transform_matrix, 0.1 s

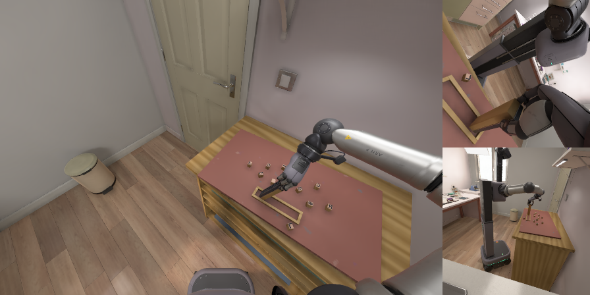R 379 -203 1031, 16 21 -96, -81 59 -1, 16, tips 14 18 104, 13 57 105, 6 37 53, -8 36 47. Base. Head 0 48. Camera 127 -2 1483, 67 0 -74, 0 -100 0
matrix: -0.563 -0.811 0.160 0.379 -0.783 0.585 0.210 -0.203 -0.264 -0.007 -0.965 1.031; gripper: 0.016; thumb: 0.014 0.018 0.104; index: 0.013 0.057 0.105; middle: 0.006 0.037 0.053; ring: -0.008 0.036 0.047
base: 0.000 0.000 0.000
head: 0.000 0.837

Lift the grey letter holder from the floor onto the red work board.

matrix: -0.555 -0.811 0.186 0.362 -0.770 0.586 0.253 -0.228 -0.314 -0.003 -0.950 1.007; gripper: 0.002; thumb: 0.016 0.034 0.100; index: 0.015 0.042 0.101
